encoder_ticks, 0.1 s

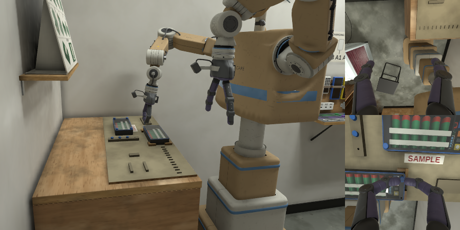R joints 107 41 -124 114 -60 -8 -110, 393 -292 51, 18 0 -98, 0 -100 0, 6, tips 0 -12 130, 0 11 131. L joints 140 40 -112 135 -71 33 -86, 279 254 233, 0 0 -100, 0 -100 0, 126, tips 0 75 146, 0 -74 147. Torso joints 501. Base. Camera 608 942 413, -26 -93 -25, -96 26 4
3262,2510,636,3346,1365,1954,794,6,0,-12,130,0,11,131,3635,2503,774,3589,1236,2420,1067,126,0,75,146,0,-74,147,501,0,0,2048

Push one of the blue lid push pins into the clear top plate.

3250,2509,634,3340,1373,1944,790,0,0,-4,126,0,-2,123,3635,2503,774,3590,1236,2420,1068,126,0,75,146,0,-74,147,501,0,0,2048
